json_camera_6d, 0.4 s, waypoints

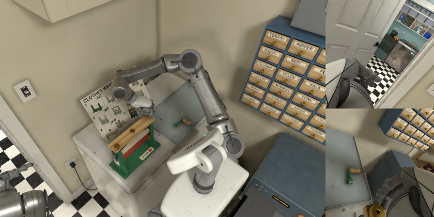R -90 32 1173, -2 69 72, 99 -8 10, 30, tips 15 28 134, 26 74 135, 7 74 135, -11 43 71. L -553 207 825, 0 -36 93, 100 -6 -3, 104, tips 9 10 133, 25 -112 135, 6 -113 135, -11 -113 131. Base. Camera 1124, 1 -68 -73
{"right": {"position": [-0.090, 0.032, 1.173], "rotation": [-0.129, -0.719, 0.683, 0.992, -0.083, 0.100], "gripper": 0.030, "thumb": [0.015, 0.028, 0.134], "index": [0.026, 0.074, 0.135], "middle": [0.007, 0.074, 0.135], "ring": [-0.011, 0.043, 0.071]}, "left": {"position": [-0.553, 0.207, 0.825], "rotation": [-0.067, -0.932, -0.355, 0.998, -0.061, -0.027], "gripper": 0.104, "thumb": [0.009, 0.010, 0.133], "index": [0.025, -0.112, 0.135], "middle": [0.006, -0.113, 0.135], "ring": [-0.011, -0.113, 0.131]}, "base": [0.000, 0.000, 0.000]}

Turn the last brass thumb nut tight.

{"right": {"position": [-0.089, 0.030, 1.174], "rotation": [-0.846, -0.391, 0.362, 0.532, -0.614, 0.583], "gripper": 0.030, "thumb": [0.015, 0.027, 0.134], "index": [0.026, 0.073, 0.135], "middle": [0.007, 0.074, 0.135], "ring": [-0.011, 0.043, 0.071]}, "left": {"position": [-0.553, 0.206, 0.825], "rotation": [-0.066, -0.933, -0.354, 0.998, -0.060, -0.027], "gripper": 0.104, "thumb": [0.009, 0.010, 0.133], "index": [0.025, -0.112, 0.135], "middle": [0.006, -0.113, 0.135], "ring": [-0.011, -0.113, 0.131]}, "base": [0.000, 0.000, 0.000]}
